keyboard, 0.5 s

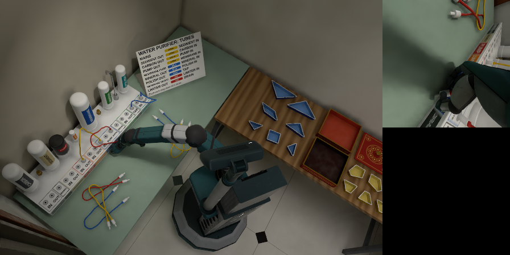R -235 1566 671, -15 76 63, -64 41 -64, 15, tips 17 26 107, 17 68 108, 7 44 75. Base. Camera 1580, 10 89 45, 99 -11 0

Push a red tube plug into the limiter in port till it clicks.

> d2 r21 s6
